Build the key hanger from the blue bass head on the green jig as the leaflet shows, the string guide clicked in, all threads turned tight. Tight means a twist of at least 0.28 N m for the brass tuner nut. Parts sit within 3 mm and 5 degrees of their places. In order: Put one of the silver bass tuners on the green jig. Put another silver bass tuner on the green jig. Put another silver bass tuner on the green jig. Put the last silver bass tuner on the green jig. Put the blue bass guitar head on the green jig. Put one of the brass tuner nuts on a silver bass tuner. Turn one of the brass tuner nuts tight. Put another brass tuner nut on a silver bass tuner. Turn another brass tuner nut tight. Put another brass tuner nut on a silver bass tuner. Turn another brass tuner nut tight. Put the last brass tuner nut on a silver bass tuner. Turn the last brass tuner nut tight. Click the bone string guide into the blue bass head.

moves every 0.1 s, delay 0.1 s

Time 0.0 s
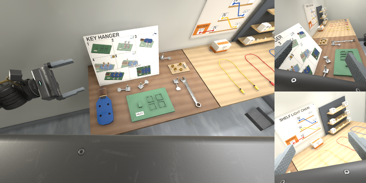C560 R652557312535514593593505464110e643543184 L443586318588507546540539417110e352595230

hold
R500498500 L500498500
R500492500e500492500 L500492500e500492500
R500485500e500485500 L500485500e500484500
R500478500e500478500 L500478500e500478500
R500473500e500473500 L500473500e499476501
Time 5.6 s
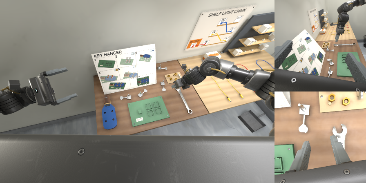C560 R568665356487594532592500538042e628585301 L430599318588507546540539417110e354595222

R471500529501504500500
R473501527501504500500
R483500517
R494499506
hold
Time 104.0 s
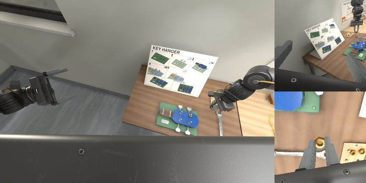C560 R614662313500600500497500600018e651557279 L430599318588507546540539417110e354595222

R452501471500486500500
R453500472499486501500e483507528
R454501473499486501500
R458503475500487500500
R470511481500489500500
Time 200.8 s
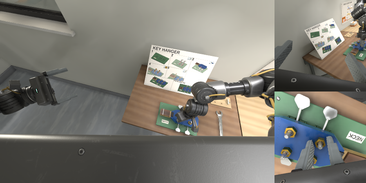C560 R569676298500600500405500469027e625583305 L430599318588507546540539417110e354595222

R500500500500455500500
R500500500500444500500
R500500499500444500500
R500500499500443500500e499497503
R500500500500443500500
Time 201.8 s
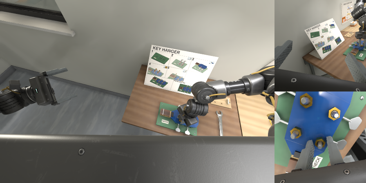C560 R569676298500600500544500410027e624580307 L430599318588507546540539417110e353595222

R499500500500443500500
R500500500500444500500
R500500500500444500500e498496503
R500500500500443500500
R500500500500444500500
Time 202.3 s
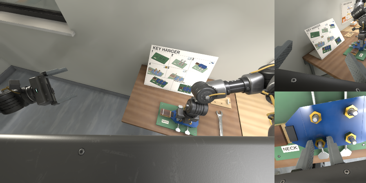C560 R569676298500600500599500489027e623579308 L430599318588507546540539417110e353595222

R500500500500443500500
R500500500500443501500e499496502
R500500500500444501500
R501500500500444500500
R500499500500444500500
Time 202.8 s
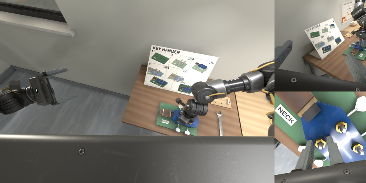C560 R569676298500600500562500578027e623578309 L430599318588507546540539417110e353595222

R500500500500444500500
R500500500500444500500e498496503
R500500499500444500500
R500500500500444500500
R500500500500447500500
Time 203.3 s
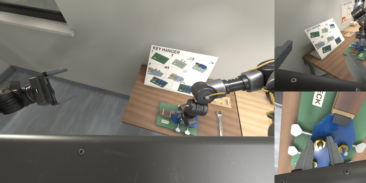C560 R569676298500600500467500595027e622577310 L430599318588507546540539417110e353595222

R500500500500466500500
R500500500500486500500
hold
R500500500500500500473
hold
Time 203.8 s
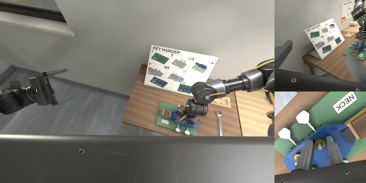C560 R569676298500600500425500566027e622577310 L430599318588507546540539417110e353595222

hold
hold
hold
hold
R500500500500504500500
R500500500500523500500e500499501
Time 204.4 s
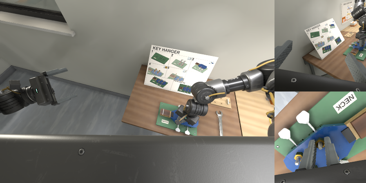C560 R569676298500600500426500567018e622577310 L430599318588507546540539417110e353595222

R500500500500543500500
R500500500500553500500
R500500500500556500500
R501500500500556500500e502501498
R501500500500556500500
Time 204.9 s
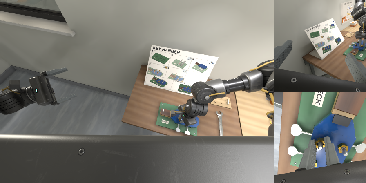C560 R569676298500600500487500599018e622577310 L430599318588507546540539417110e353595222

R500500500500556500500
R500500500500556500500e501501499
R500500500500557500500
R500500500500556500500
R500500500500556500500
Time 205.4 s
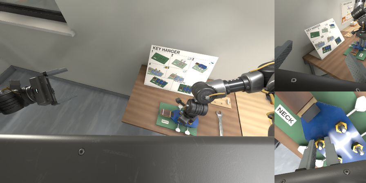C560 R569676298500600500577500564018e623578309 L430599318588507546540539417110e353595222

R500500499500556500500
R500500499500557500500e500500500
R500500499500556500500
R500500500500557500500
R500500500500557500500
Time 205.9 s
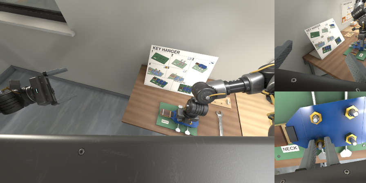C560 R569676298500600500595500470018e624579308 L430599318588507546540539417110e353595222

R500500500500556500500
R500500500500556500500
R500500500500556500500e499500500
R500500500500557500500
R500500500500557500500
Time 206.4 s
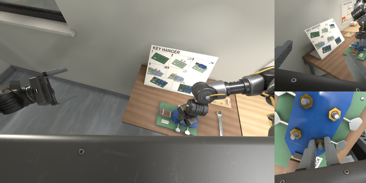C560 R569676298500600500526500403018e624581306 L430599318588507546540539417110e353595222

R500500500500557500500
R500500500500556500500
R500500500500556500500e499501500
R500500500500556500500
R500500500500553500510
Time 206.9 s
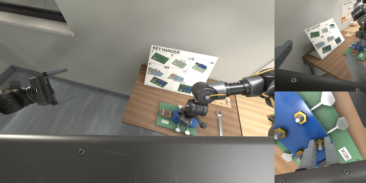C560 R569676298500600500432500427018e625582305 L430599318588507546540539417110e353595222

R500500500500534500509
R500500500500514500500
hold
hold
hold
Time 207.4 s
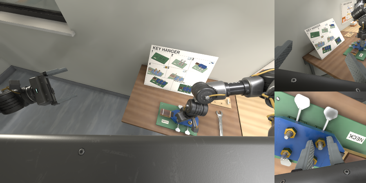C560 R569676298500600500405500469027e625583305 L430599318588507546540539417110e353595222

R500499500500477500500
R500499500500455500500e498496503
R500500500500444500500
R500500500500444500500
R500500500500444500500
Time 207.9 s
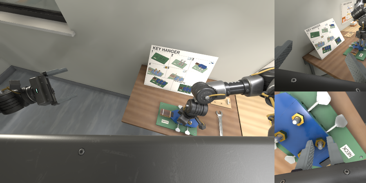C560 R569676298500600500432500427027e625582306 L430599318588507546540539417110e353595222

R500500500500444500500e498497503
R500500500500444500500
R500500500500443500500
R500500500500443500500
R500500500500443500500e498496503
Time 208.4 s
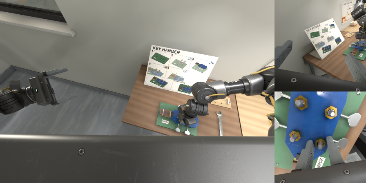C560 R569676298500600500534500406027e624581306 L430599318588507546540539417110e354595222

R500500500500444500500
R500500500500444500500
R500500500500443500500
R500500500500444500500e499496504
R500500500500444500500
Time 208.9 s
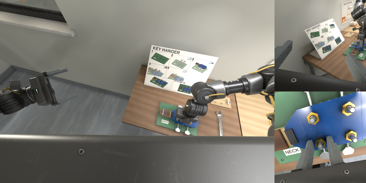C560 R569676298500600500598500479027e624580307 L430599318588507546540539417110e354595222

R500500500500444500500
R500499500500444500500
R501500500500443501500e499496501
R501500500500443501500
R501500500500444500500
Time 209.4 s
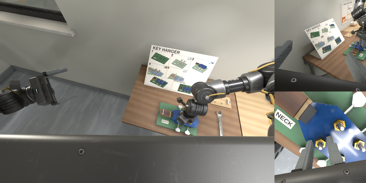C560 R569676298500600500570500572027e623578309 L430599318588507546540539417110e353594222

R500499500500444500500
R499500500500444500500
R500500500500444500500e498496503
R500500499500444500500
R500500500500443500500
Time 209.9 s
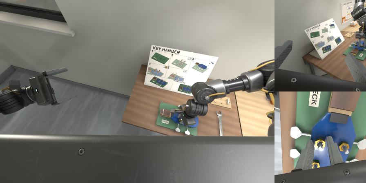C560 R569676298500600500477500597027e622577310 L430599318588507546540539417110e353595222

R500500500500447500500
R500500500500466500500
R500500500500486500500
hold
R500500500499500500473
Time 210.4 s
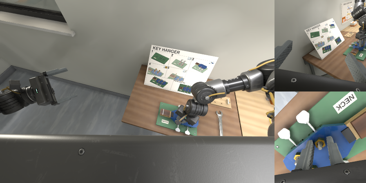C560 R569676298500600500425500566027e622577310 L430599318588507546540539417110e353595222

hold
R500500500500501500500
hold
R500500500500504500500
R500500500500522500500e501498501
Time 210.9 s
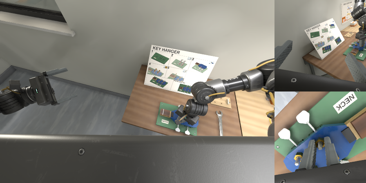C560 R569676298500600500426500567018e622577310 L430599318588507546540539417110e353595222

R500500500500543500500
R500500500500554500500
R500500500500555500500
R500500500500556500500e501502498
R500500500500556499500
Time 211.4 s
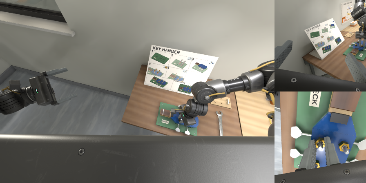C560 R569676298500600499496501600018e622577309 L430599318588507546540539417110e353595222

R500500500500556499500
R500500500500556500500
R500500500501557500500e501501499
R500500500500557500500
R500500500500556500500
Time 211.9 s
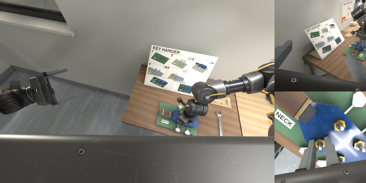C560 R569676298500600500583500556018e623579308 L430599318588507546540539417110e353595222

R500500500500557499500
R500500500500557499500
R500500500500556500500e500500500
R500500500500556500500
R500500500500556500500
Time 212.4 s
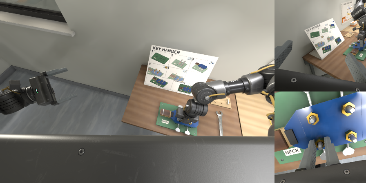C560 R569676298500600500592500461018e624580307 L430599318588507546540539417110e353595222

R500500500500557500500
R500500500500556500500
R500500500499556500500e500500500
R500500500500556500500
R500500500500556500500
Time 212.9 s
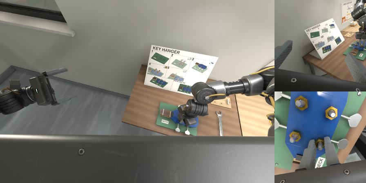C560 R569676298500600500516500401018e624581306 L430599318588507546540539417110e353595222

R500500500500557500500
R500500500500556500500
R500500500500556500500e501501499
R500500500500557500500
R500500500500553500510
